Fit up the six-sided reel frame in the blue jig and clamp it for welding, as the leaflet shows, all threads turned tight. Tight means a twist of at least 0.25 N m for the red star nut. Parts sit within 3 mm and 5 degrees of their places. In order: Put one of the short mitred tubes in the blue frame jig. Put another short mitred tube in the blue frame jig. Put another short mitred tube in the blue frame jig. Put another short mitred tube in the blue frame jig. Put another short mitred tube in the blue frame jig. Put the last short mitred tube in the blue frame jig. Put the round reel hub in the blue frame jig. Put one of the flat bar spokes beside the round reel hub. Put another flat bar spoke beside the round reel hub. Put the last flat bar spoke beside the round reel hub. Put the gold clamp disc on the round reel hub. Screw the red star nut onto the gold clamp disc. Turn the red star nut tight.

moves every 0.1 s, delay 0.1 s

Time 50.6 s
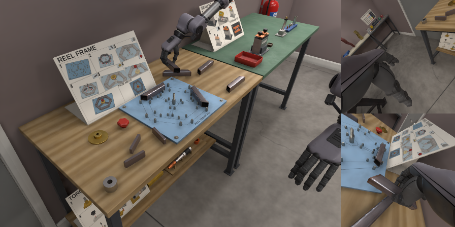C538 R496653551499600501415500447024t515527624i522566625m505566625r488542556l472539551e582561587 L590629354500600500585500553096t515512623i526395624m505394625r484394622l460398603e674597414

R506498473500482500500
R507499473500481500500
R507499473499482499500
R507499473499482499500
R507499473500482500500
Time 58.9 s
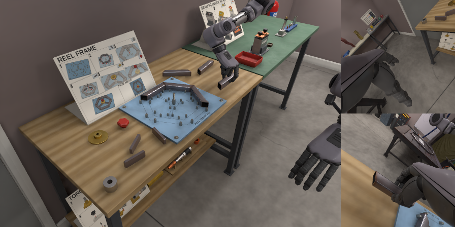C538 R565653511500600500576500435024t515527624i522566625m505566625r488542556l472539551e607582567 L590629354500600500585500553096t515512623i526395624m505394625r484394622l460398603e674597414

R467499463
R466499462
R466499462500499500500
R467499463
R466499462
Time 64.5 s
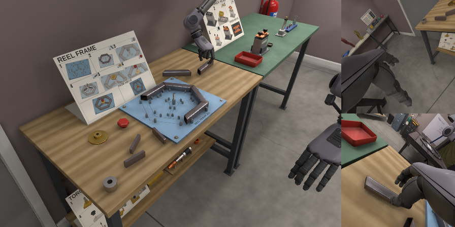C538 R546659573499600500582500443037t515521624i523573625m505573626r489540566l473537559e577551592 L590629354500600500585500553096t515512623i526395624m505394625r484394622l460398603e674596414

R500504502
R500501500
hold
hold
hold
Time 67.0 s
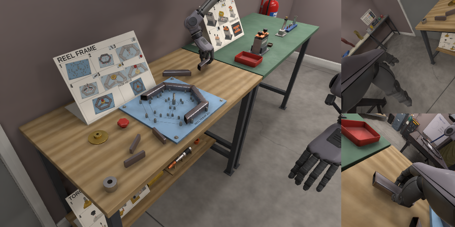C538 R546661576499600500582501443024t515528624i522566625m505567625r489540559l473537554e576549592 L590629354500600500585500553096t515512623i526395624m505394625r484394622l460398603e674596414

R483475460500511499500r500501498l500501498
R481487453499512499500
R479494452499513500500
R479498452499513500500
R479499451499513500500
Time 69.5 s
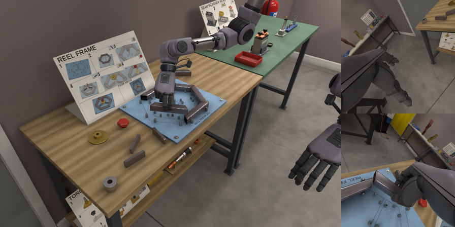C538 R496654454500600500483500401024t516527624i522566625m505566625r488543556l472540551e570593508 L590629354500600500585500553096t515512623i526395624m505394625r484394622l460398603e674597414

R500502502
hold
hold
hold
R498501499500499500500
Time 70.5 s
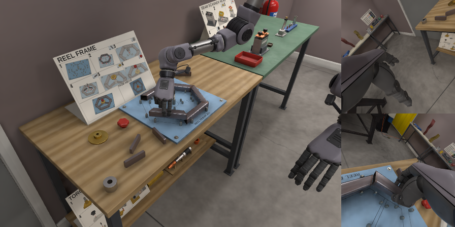C538 R495659453500600501485501401024t515528624i522566625m505566625r488543556l472540551e569593506 L590629354500600500585500553096t515512623i526395624m505394625r484394622l460398603e674596414

R500509501
R500508501
R500507500
R500506501t503527490i499484495m500486494
R500504501t501509498i500495499m500495499
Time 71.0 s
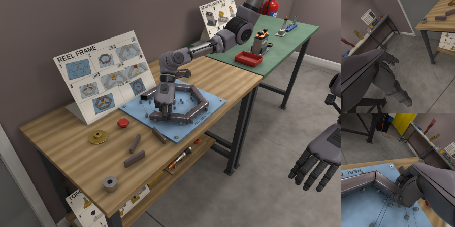C538 R495664453500600500485500401024t515528624i522566625m505566625r488543556l472540551e568592506 L590629354500600500585500553096t515512623i526395624m505394625r484394622l460398603e674596414

R500502501t500499500i500501500m500501500
hold
Rt499500500i500501500m500501500
Rt499500500
Rt500498500i500502500m500502500
Rt500495500i500504500m500505500r500499503l500499502
R500500500t500498500i500502500m500503500r500499505l500499504
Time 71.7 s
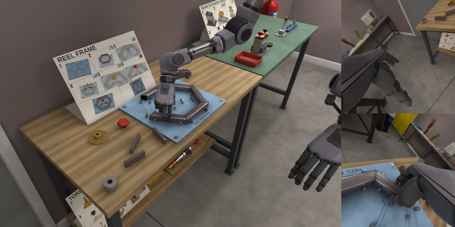C538 R495665453499600500485500401029t515525624i522569626m505569625r488543556l472540551e568592506 L590629354500600500585500553096t515512623i526395624m505394625r484394622l460398603e674596414

R500490500t500497500i500503500m500503500r500498506l500499504
R500477502t500499500i500500499m500500499r500499505l500499504
R502470515500499500500i500501500m500501500r500499504l500499504
R503470531r500499503
R505478543500498499500i500501500r500499502l500499502
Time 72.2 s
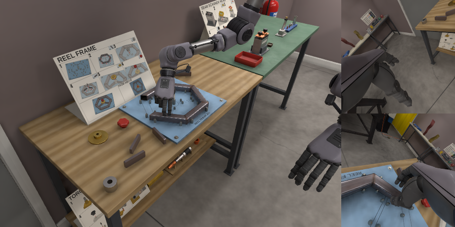C538 R496657456499600500486500401036t515521624i523572625m505572625r489541563l473538557e570593510 L590629354500600500585500553096t515512623i526395624m505394625r484394622l460398603e674596414

R506487550500497499500
R506495553499496499500r500500501l500500501
R506499555499496499500
R506500553500497500500
R506500553500497500500
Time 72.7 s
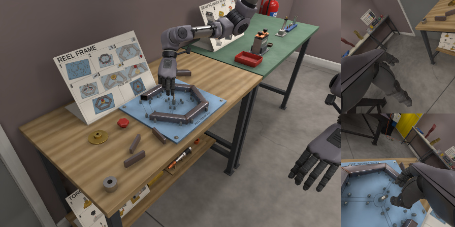C538 R498650483499600500492500400037t515521624i523573625m505573625r489540566l473538559e572592537 L590629354500600500585500553096t515512623i526395624m505394625r484394622l460398603e674596414

R506501554500497499500
R505501553500498499500
R506500554500497500500
R506500554500497500500
R506500553500497500500
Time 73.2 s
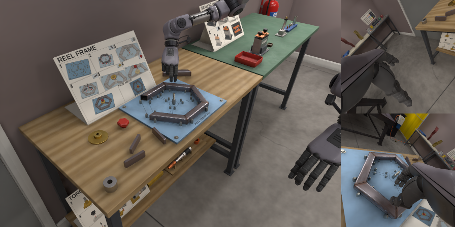C538 R501650512499600500497500400037t515521624i523573625m505573625r489540566l473538560e571578565 L590629354500600500585500553096t515512623i526395624m505394625r484394622l460398603e674596414

R506500553500497500500
R506502553500497499500
R506503552500497499500
R505508549500497500500
R505515546500497500500
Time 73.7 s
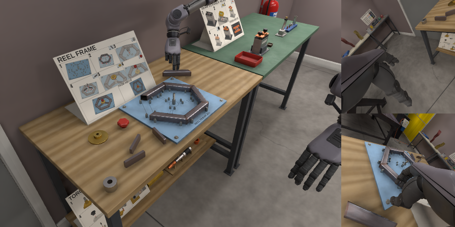C538 R504650541499600500503500400037t515521624i523573625m505573625r489540566l473538560e567560582 L590629354500600500585500553096t515512623i526395624m505394625r484394622l460398603e674596414

R504522533
R502525517
R501519506
R500509502
R500502501
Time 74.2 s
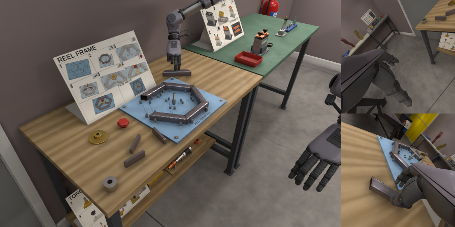C538 R505661557499600499505499400037t515521624i523573625m505573625r489540566l473538560e566565577 L590629354500600500585500553096t515512623i526395624m505394625r484394622l460398603e674597414

hold
hold
hold
R500505501
R500510501
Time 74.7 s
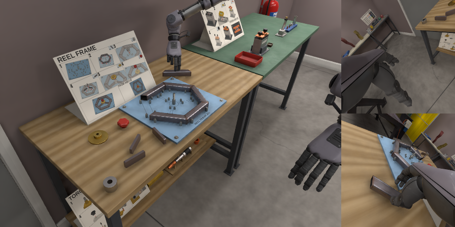C538 R505661557499600500505500400037t515521624i523573625m505573625r489540566l473538560e566566577 L590629354500600500585500553096t515512623i526395624m505394625r484394622l460398603e674596414

R499511499
R499510499t500501500i500499500m500498500
R500509500t500505500i500496500m500495500
R501506500m500495500
R500503500t500504500i500496500m500495500
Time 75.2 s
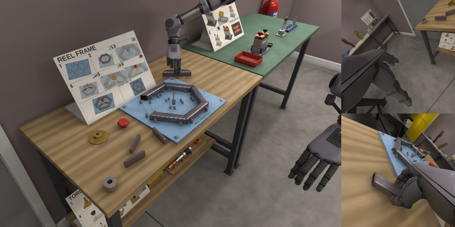C538 R505667557499600500505500400034t515522624i523572625m505571625r489540566l473538560e564570571 L590629354500600500585500553096t515512623i526395624m505394625r484394622l460398603e674596414

Rt500499500i500495500m500495500
R500501500m500499500
Ri500495500
Rt501515497i500496499m500494498r500500499l500500499
Rt503528491i499488496m500486494r500500497l500500497
Rt504538485i499482493m500482492
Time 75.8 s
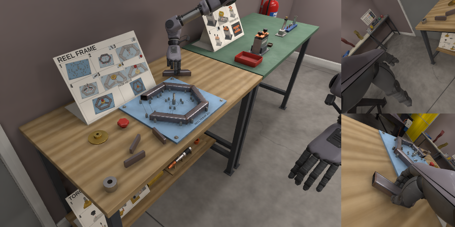C538 R505668557499600500505500400026t515525624i522566625m505566625r489540565l473538559e564571571 L590629354500600500585500553096t515512623i526395624m505394625r484394622l460398603e674596414

Rm500482492r500500497
R499498500i498481493m500481492r500500497l500500498
R499488500l500500498
R499476500r500500497l500500498
R498465496500502500500t505536485r500501497l500500498
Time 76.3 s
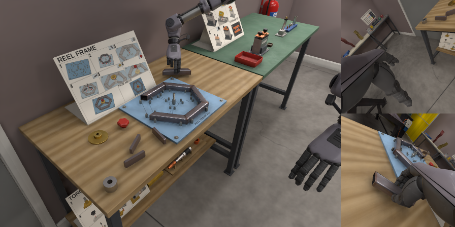C538 R505664557499600500505500400024t514527624i522565625m505566625r489540561l473538555e564569572 L590629354500600500585500553096t515512623i526395624m505394625r484394622l460398603e674597414

R496458488500505500500
R494463474499509500500r500501498l500501498
R491475463499514500500
R489486457499517499500r500501498l500501498
R487494457499518500500
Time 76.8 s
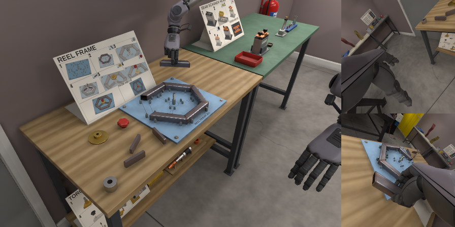C538 R502647545500600501488501401024t514527624i522565625m505566625r488541557l473539552e566554586 L590629354500600500585500553096t515512623i526395624m505394625r484394622l460398603e674596414

R485498456499518500500
R485499456500518500500r500501499l500501499
R484499457500518501500
R484499458500518501500
R483500459500518501500
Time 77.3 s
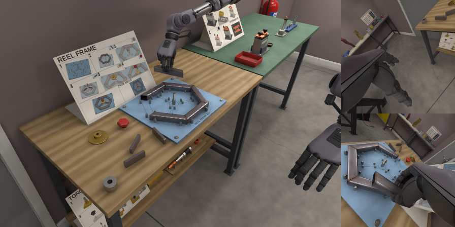C538 R495646521500600500456500410024t514527624i522565625m505566625r488543555l472540551e572570576 L590629354500600500585500553096t515512623i526395624m505394625r484394622l460398603e674597414

R482500458500519501500
R482500459500518501500
R481500461501518500500
R480500461501518500500
R481500461500518501500
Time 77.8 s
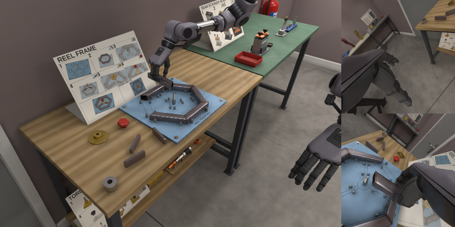C538 R485646499500600500428500431024t514527624i522565625m505566625r488543555l472540551e576589550 L590629354500600500585500553096t515512623i526395624m505394625r484394622l460398603e674597414

R481501462501518500500
R480503462501518500500
R479506464501516500500
R482512468501515500500
R488517478501510501500
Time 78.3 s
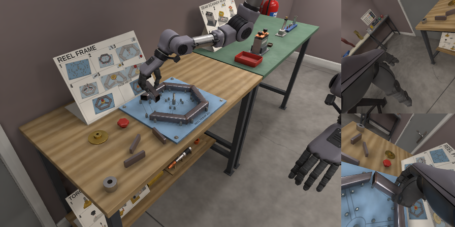C538 R474648479501600500409501458024t514527624i522565625m505566625r488543555l472540551e572594520 L590629354500600500585500553096t515512623i526395624m505394625r484394622l460398603e674597414

R493520486500506501500
R497515494
R499506498501501500500
hold
hold
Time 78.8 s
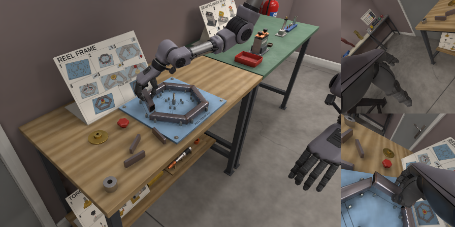C538 R472655473500600500406500466024t514527624i522565625m505566625r488543555l472540551e569593509 L590629354500600500585500553096t515512623i526395624m505394625r484394622l460398603e674596414

hold
R498502500
R496504499500501500500t506536485
R497506499
R500509500
R502510500
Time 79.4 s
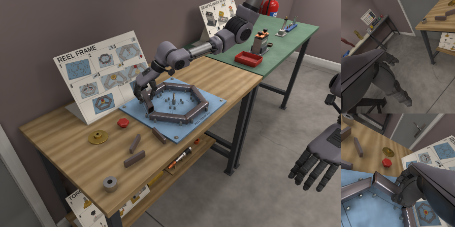C538 R471657473500600501406500467024t515527624i522565625m505565625r488543555l472540551e568593508 L590629354500600500585500553096t515512623i526395624m505394625r484394622l460398603e674596414

R502510500
R501510500
R500508500
R500507500
R500506500t504528490i499486496m500486494
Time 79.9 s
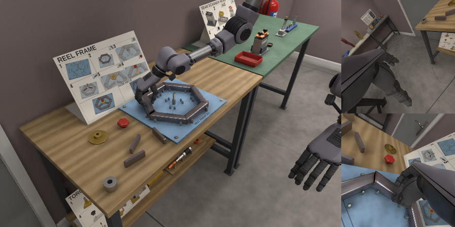C538 R471663473500600501406500467024t515526624i522565625m505565625r488543555l472540551e567592507 L590629354500600500585500553096t515512623i526395624m505394625r484394622l460398603e674596414

R500503500t501510498i500495499m500495498
R500501500t500499500i500501500m500501500
R500501500
Ri500501500m500501500
Rt500500499i500501500
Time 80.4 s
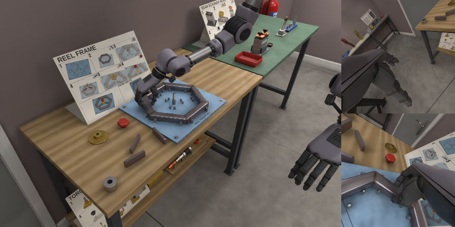C538 R471665473500600501406500467028t515524624i522567625m505567625r488543555l472540551e567592507 L590629354500600500585500553096t515512623i526395624m505394625r484394622l460398603e674596414

Rt500498500i500503500m500503500
Rt500496500i500505500m500505500r500499503l500499502
Rt500497500r500499505l501498505
Rt500499500i500502500m500502500r500499506l501498507
Rt500501500r500499505 Lr501508501l500501501
Rr500499505l500500504 Lr503538496l504520506
